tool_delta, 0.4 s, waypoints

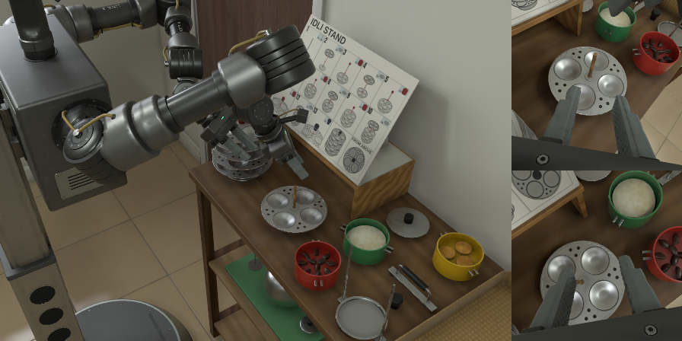R 104 893 1044, 55 84 1, 15 -8 -99, 45. L -22 910 1127, 73 61 -31, -39 0 -92, 34. Base. Camera 1962, 0 65 76, 100 0 0

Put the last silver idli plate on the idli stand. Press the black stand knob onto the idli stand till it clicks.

R518590580476506534500 L475505617516496487500 B500500500
